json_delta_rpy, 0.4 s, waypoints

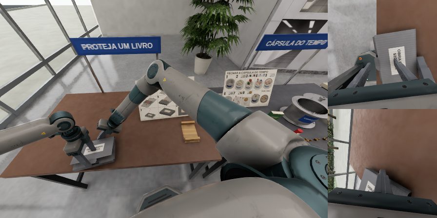R 598 245 28, 7 70 -71, -7 -70 -71, 0. L 465 269 73, -21 2 -98, 97 -11 -21, 85. Base. Camera 131 -26 688, 63 -24 -74, -36 -93 0

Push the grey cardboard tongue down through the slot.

{"right": {"position": {"x": -0.3, "y": 0.1, "z": -0.1}}, "left": {"position": {"x": 1.1, "y": 0.6, "z": -2.8}, "rotation": {"roll": 0.0, "pitch": -0.5, "yaw": 0.0}}, "base": {"forward": 0.2, "left": 0.0, "turn_left": 0.0}}
